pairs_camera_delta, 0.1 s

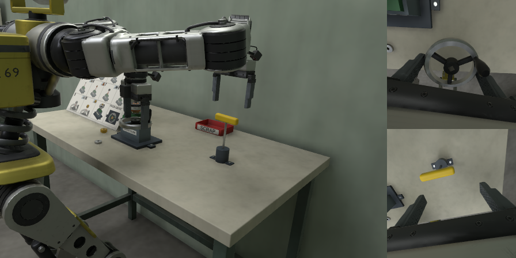R 112 -86 885, -7 95 29, 75 24 -62, 104. L -179 -26 921, -6 95 30, 62 27 -74, 99. Base. Camera 388, 6 -95 -30

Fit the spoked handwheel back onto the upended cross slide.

R: position x=+0 y=+0 z=+0 | L: position x=-9 y=-52 z=+19 rotation rx=-0.2 ry=+6.8 rz=+2.4 grip=-10
